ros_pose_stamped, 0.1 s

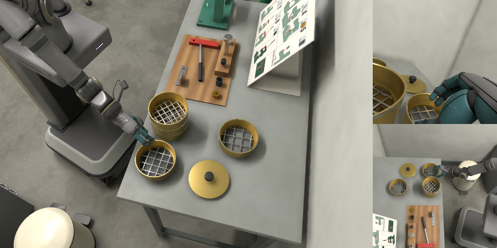R 588 -120 85, 50 26 -83, 81 -47 34, 35, tips 12 15 105, 17 63 106, 3 63 105. Base. Camera 932 -412 882, -29 42 -86, 84 54 -2
pose: {position: {x: 0.5878, y: -0.1196, z: 0.0852}, orientation: {x: 0.805, y: 0.514, z: 0.295, w: 0.025}}
gripper: {position: 0.0349}
thumb: {thumb_x: 0.0124, thumb_y: 0.0154, thumb_z: 0.1048}
index: {index_x: 0.0173, index_y: 0.0629, index_z: 0.1055}
middle: {middle_x: 0.0031, middle_y: 0.0628, middle_z: 0.1050}
base: {forward: 0.0000, left: 0.0000, turn_left: 0.000}

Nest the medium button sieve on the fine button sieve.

pose: {position: {x: 0.5870, y: -0.1208, z: 0.0806}, orientation: {x: 0.805, y: 0.514, z: 0.294, w: 0.025}}
gripper: {position: 0.0341}
thumb: {thumb_x: 0.0124, thumb_y: 0.0177, thumb_z: 0.1048}
index: {index_x: 0.0173, index_y: 0.0615, index_z: 0.1055}
middle: {middle_x: 0.0031, middle_y: 0.0619, middle_z: 0.1050}
base: {forward: 0.0001, left: 0.0000, turn_left: 0.000}
